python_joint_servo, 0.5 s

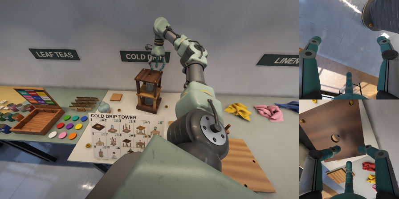R joints 113 75 -95 57 140 -137 154, 402 -670 368, 2 5 -100, -51 -86 -5, 50, tips 0 -33 146, 29 16 146, -28 16 146. L joints 110 26 67 127 32 109 79, 95 538 374, 0 0 -100, 0 -100 0, 142, tips 0 82 147, 71 -41 147, -71 -41 147. Torso joints 415. Base. Head -57 43. Camera 70 -71 695, 40 -61 -69, -84 -55 0
right.servo_j([1.971, 1.315, -1.657, 0.990, 2.439, -2.384, 2.682])
right.gripper.move(0.050)
right.move_thumb(0.000, -0.033, 0.146)
right.move_index(0.029, 0.016, 0.146)
right.move_middle(-0.028, 0.016, 0.146)
left.servo_j([1.924, 0.448, 1.176, 2.209, 0.567, 1.901, 1.382])
left.gripper.move(0.142)
left.move_thumb(0.000, 0.082, 0.147)
left.move_index(0.071, -0.041, 0.147)
left.move_middle(-0.071, -0.041, 0.147)
torso.move(0.415)
base.move(0.000, 0.000, 0.000)
head.move(-0.991, 0.755)

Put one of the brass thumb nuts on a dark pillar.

right.servo_j([1.968, 1.310, -1.658, 0.984, 2.437, -2.380, 2.679])
right.gripper.move(0.035)
right.move_thumb(0.000, -0.029, 0.146)
right.move_index(0.026, 0.014, 0.147)
right.move_middle(-0.025, 0.015, 0.147)
left.servo_j([1.919, 0.444, 1.179, 2.207, 0.567, 1.904, 1.387])
base.move(0.004, 0.000, 0.022)
